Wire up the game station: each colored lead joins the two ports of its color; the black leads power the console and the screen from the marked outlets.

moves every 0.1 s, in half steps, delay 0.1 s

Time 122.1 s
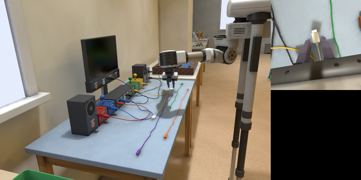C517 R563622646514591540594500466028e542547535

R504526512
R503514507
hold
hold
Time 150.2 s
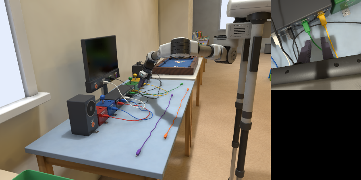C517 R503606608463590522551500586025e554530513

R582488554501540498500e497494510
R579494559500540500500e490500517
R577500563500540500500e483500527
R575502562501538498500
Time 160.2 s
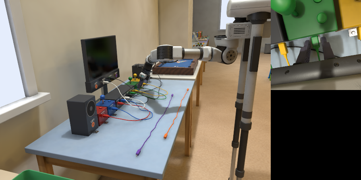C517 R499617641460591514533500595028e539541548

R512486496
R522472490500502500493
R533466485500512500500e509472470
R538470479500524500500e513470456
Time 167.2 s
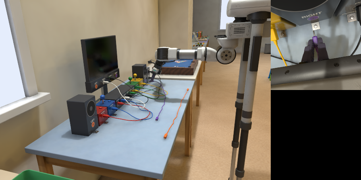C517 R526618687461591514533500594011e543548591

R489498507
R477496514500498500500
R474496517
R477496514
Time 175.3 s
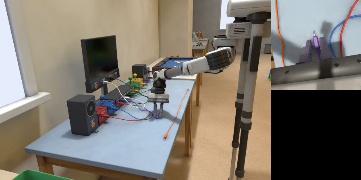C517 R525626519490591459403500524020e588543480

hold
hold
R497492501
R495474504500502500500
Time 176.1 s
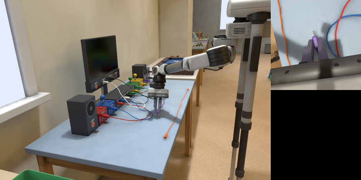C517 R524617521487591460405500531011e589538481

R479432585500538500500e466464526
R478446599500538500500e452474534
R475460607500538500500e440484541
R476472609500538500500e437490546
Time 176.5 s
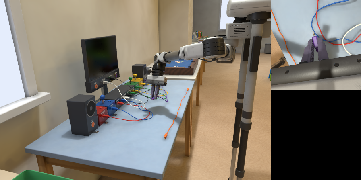C517 R520603537477591465416500555011e583529486

R477478612500538500500e437490551
R476478614500540500500e437494553
R476478614500540500500e439494559
R477478612500538500500e442494561
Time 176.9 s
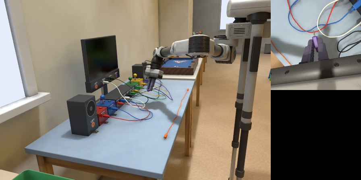C517 R515597560468590472435500576011e569527496

R478478613502538501500e447498561
R477478612502538501500e450498563
R477480612500538500500e452496567
R476478614500538500500e455496571
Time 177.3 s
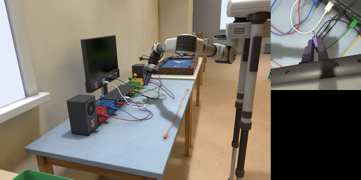C517 R510593584462591482458500591011e558526509

R469478612502538501500
R461482607502540501500
R446488601500540500500
R431494591500538500500e470514566
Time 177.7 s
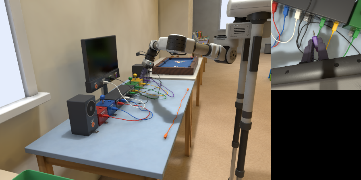C517 R503589607458591493484500599011e549527524

R416500578502538501500e475518557
R405506564502538501500e478526552
R403510549502536501500e480528549
R407512537501532503500
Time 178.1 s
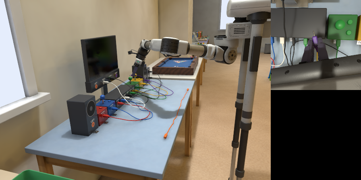C517 R487588624459591505512500599011e543531537

R424510524501526503500
R446508516500520500500
R468506506500512500500
R486502503
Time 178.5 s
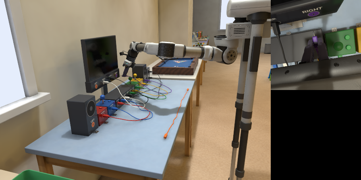C517 R472591630460591513531500595011e540537545

hold
hold
hold
hold
R489498507
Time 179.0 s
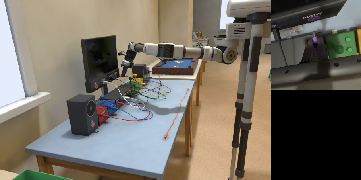C517 R470591630460591514533500594011e540537546

R479498515
R477498519
R478500513
R483498509
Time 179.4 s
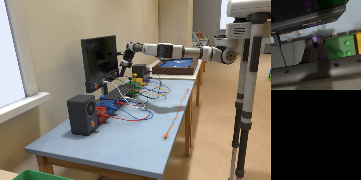C517 R466591633461591514533500594011e539538550

R485500505e499496513
R484500507501500503500
R481500505
R478500505501500503500
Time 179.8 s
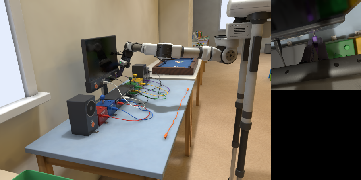C517 R463591634460591514533500594011e539538553

R478500505502500504500
R475500506
R475500506501500505500
hold
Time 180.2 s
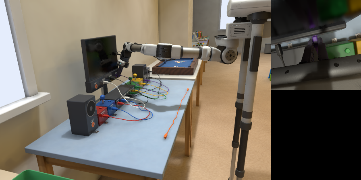C517 R461591635460591514533500594011e539539555

hold
R485500502
R490500501501500505500
R497500498501500503500
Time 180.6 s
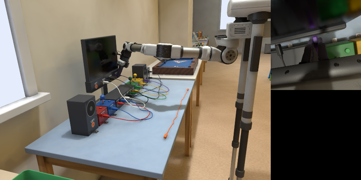C517 R461591635460591514533500594011e539539556

R502500497
R502500497
R502500497500500500500
hold
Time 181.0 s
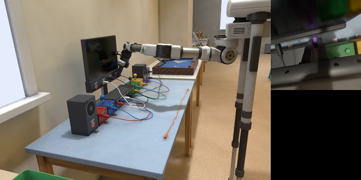C517 R461591635459590514533500594011e539539554

hold
R502500497498498499512
hold
hold
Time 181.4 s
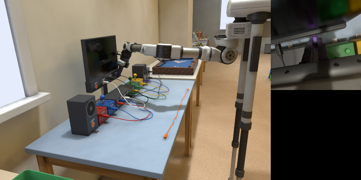C517 R461591635460590514533500594011e539539554

hold
hold
hold
R508494498
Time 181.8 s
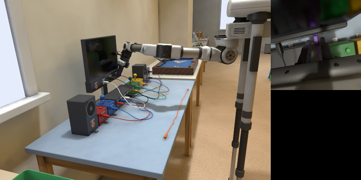C517 R461591635460591514533500594023e539539554

R520482494e504482481
R542470485e507470465
R563466477500502500497
R583474471
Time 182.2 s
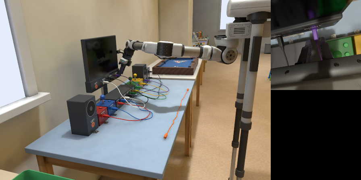C517 R467586633460590514533500594023e539536551

R599486464e521478424
R608500460e525476424
R613510461e526482429
R612518462e526490434
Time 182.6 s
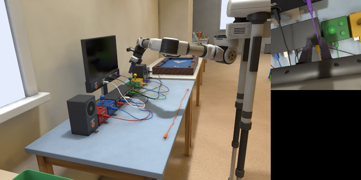C517 R488584625459590514533501594020e544531535

R610522461e527494437
R604522463e525496447
R595522466e522500455
R577520474e517500468
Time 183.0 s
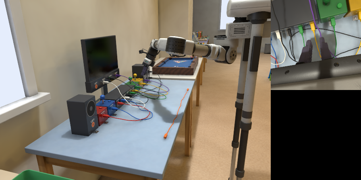C517 R510588618459590514534500594020e549529522

R554516481
R531510488
hold
R503502499
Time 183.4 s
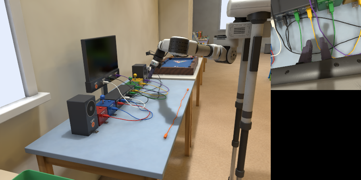C517 R519590614459590514534500594020e552529517

hold
hold
B500502500
B500508500
B499517500
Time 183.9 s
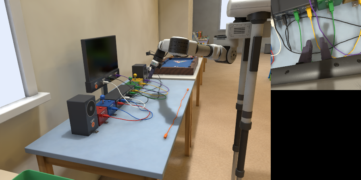C517 R520591614460590514534500594020e552529517

B498526500
B498532500
B498536500
B498538500
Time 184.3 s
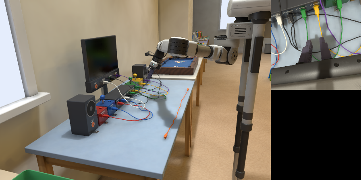C517 R517591605460590514534500594020e549529508

B498539500
B499536500
B499531500
B499524500
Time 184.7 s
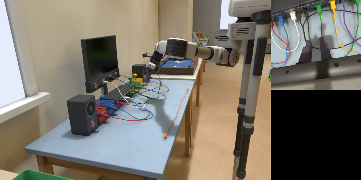C517 R512591590460590514534500594020e545529493

B499516500
B499507500
hold
R501500503
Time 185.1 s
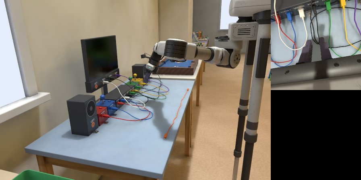C517 R510591583460590514534500594020e543529485

hold
hold
hold
hold
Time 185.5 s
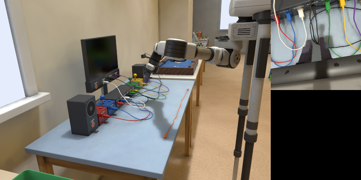C517 R510591583460590514534500594020e543529486

R503502483500494500500
R507506462500486500500
R509510438500476500500
R513512421500470500500e534496451
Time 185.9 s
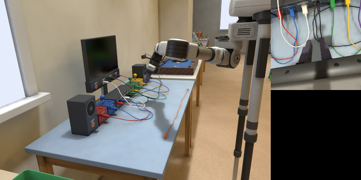C517 R511591578459590512527500596020e544529483

R514514411500464500500e541492448
R516514404500462500500e547496442
R518516401500462500500e551500442
R518516401500462500500e554500446
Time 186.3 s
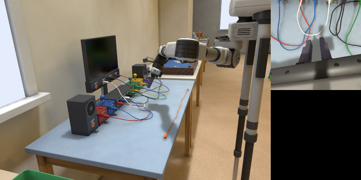C517 R514594560457590501502500600020e552529472

R518514401498462499500e555500447
R515514402498462499500e556504450
R515516402500462500500e561502453
R517516403500462500500
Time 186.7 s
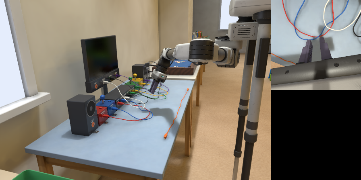C517 R518597539458590489475500597020e564529461

R518514401500462500500
R518514401498462499500
R516516400498460499500e566500465
R515516402500460500500e568498469
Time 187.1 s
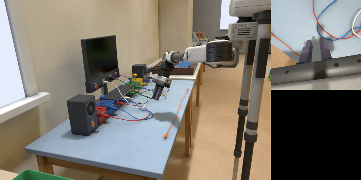C517 R522600519463590478450500586020e578531451

R517514403500462500500e568500473
R517516403500462500500e567506475
R517518403500462500500e565508478
R517520403500462500500e559510484
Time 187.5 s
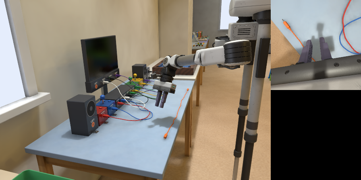C517 R525604498470590469428500569020e592531445

R517526405498462499500e550512486
R515530409498462499500e542516488
R514536422500466500500e533518492
R511536436500472500500
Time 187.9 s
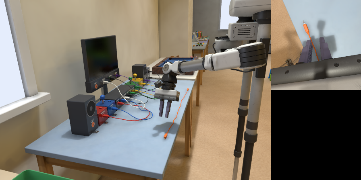C517 R529609479480591462412500547020e603534442

R508530456500480500500
R506520471500486500500
R503510488
R500504496
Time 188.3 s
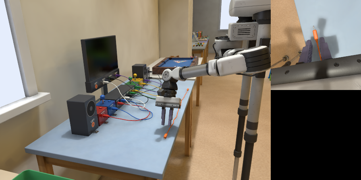C517 R530615471485591460406500535020e608537441

hold
hold
R499516495
R496532488
R493542484
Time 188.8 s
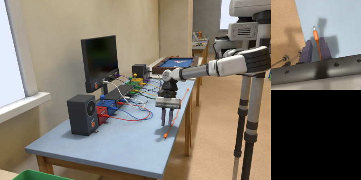C517 R530616470485591460406500535020e608538441

R493542484e493518500
R495536485
R497526489
R499514495
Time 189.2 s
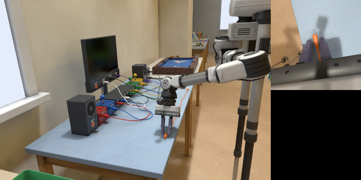C517 R529625467485591460406500535020e607542440

R499504497500498500500
R500500500500498500480
hold
hold
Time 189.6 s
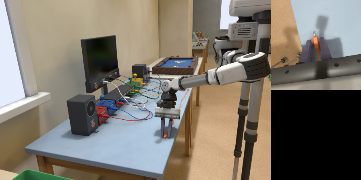C517 R529626466486591460406500534020e607544440

hold
hold
hold
R499498502
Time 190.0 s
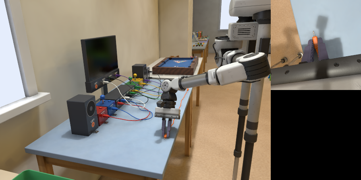C517 R529626466486591460406500534011e607544440

R495486501500504500500
R490470501500506500500
R485458502500516500500
R477452503499524502500e504464505
